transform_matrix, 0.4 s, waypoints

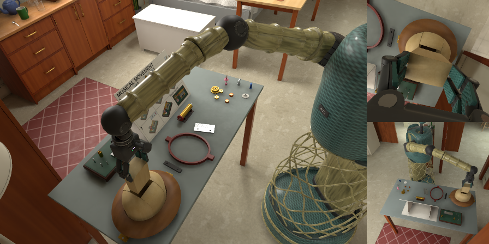R 958 84 1079, 0 0 -100, 67 74 0, 79. Camera 841 638 1838, -9 -68 -72, -98 20 -7
matrix: -0.742 0.671 -0.002 0.958 0.671 0.742 -0.001 0.084 0.001 -0.002 -1.000 1.079; gripper: 0.079

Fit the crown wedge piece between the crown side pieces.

matrix: -0.740 0.672 -0.002 0.959 0.672 0.740 0.000 0.086 0.002 -0.002 -1.000 1.020; gripper: 0.065
